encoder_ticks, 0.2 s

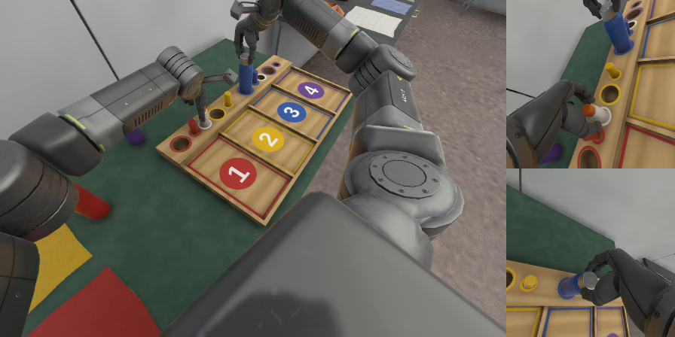R joints 78 68 -57 80 69 -70 17, 571 -498 963, 0 -1 -100, 99 -14 0, 32, tips 15 23 124, 24 69 125, 7 70 125, -10 43 56, -22 42 51. L joints 92 -22 -92 51 61 -59 48, 522 -274 889, 1 -1 -100, -84 54 -1, 41, tips 15 -19 124, 23 -74 125, 6 -74 126, -10 -41 63, -22 -40 57. Torso joints 241. Base. Head -43 54. Camera 88 -54 1315, 35 -39 -85, -68 -73 6
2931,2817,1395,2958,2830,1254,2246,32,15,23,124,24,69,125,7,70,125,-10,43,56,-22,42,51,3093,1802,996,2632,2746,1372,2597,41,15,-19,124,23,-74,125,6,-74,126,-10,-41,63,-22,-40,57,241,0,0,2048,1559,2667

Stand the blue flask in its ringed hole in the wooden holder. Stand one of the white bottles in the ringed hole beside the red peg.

2930,2818,1395,2960,2830,1254,2247,35,15,21,124,24,72,125,6,72,125,-11,43,56,-22,42,51,3092,1802,996,2632,2746,1372,2597,41,15,-19,124,23,-75,125,6,-74,126,-10,-41,66,-22,-40,58,241,0,0,2048,1559,2667
